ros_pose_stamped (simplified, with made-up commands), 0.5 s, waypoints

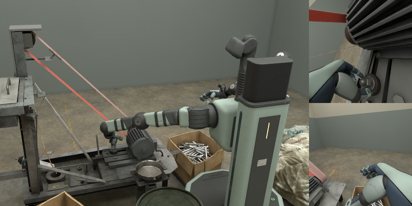R 453 -18 344, 7 76 -65, 99 -10 -1, 81, tips 13 -10 103, 18 89 104, 3 90 105, -11 90 102. L 535 518 67, 2 4 -100, -87 50 1, 18, tips 13 -18 104, 12 -61 105, 5 -36 62, -9 -34 55. Camera -1194 868 1130, 87 -30 -40, -32 -95 3
right_pose: {position: {x: 0.4534, y: -0.0181, z: 0.3440}, orientation: {x: -0.675, y: -0.607, z: -0.308, w: 0.286}}
right_gripper: {position: 0.0806}
right_thumb: {thumb_x: 0.0125, thumb_y: -0.0103, thumb_z: 0.1033}
right_index: {index_x: 0.0178, index_y: 0.0890, index_z: 0.1043}
right_middle: {middle_x: 0.0033, middle_y: 0.0896, middle_z: 0.1053}
right_ring: {ring_x: -0.0106, ring_y: 0.0899, ring_z: 0.1022}
left_pose: {position: {x: 0.5345, y: 0.5184, z: 0.0666}, orientation: {x: -0.500, y: 0.866, z: 0.015, w: 0.018}}
left_gripper: {position: 0.0182}
left_thumb: {thumb_x: 0.0129, thumb_y: -0.0180, thumb_z: 0.1042}
left_index: {index_x: 0.0123, index_y: -0.0614, index_z: 0.1054}
left_middle: {middle_x: 0.0053, middle_y: -0.0361, middle_z: 0.0619}
left_ring: {ring_x: -0.0088, ring_y: -0.0336, ring_z: 0.0549}

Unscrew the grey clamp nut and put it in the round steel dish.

right_pose: {position: {x: 0.4534, y: -0.0182, z: 0.3440}, orientation: {x: -0.675, y: -0.607, z: -0.308, w: 0.286}}
left_pose: {position: {x: 0.5359, y: 0.5185, z: 0.0669}, orientation: {x: -0.506, y: 0.862, z: 0.015, w: 0.017}}
left_gripper: {position: 0.0000}
left_thumb: {thumb_x: 0.0123, thumb_y: -0.0246, thumb_z: 0.1042}
left_index: {index_x: 0.0124, index_y: -0.0522, index_z: 0.1054}
left_middle: {middle_x: 0.0053, middle_y: -0.0363, middle_z: 0.0619}
left_ring: {ring_x: -0.0088, ring_y: -0.0336, ring_z: 0.0550}
